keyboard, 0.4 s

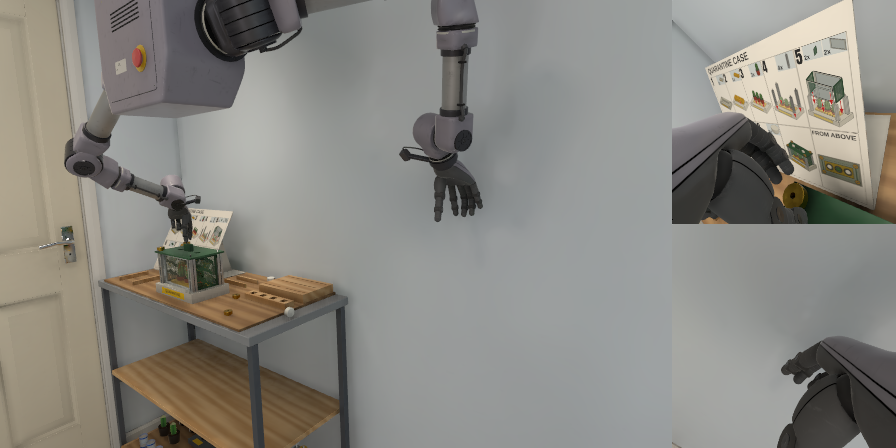R 274 135 1036, 0 100 0, 66 0 75, 96, tips 15 -12 123, 26 105 124, 5 106 125, -16 106 122, -40 102 103. L -577 260 1588, 1 100 0, 19 0 -98, 33, tips 16 -23 125, 23 -71 125, 5 -71 126, -11 -40 66, -27 -37 59. Base. Camera 453, -1 14 99, 100 4 0

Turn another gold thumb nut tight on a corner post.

L> a1 f6 w1 q47 thumb -1 0 0
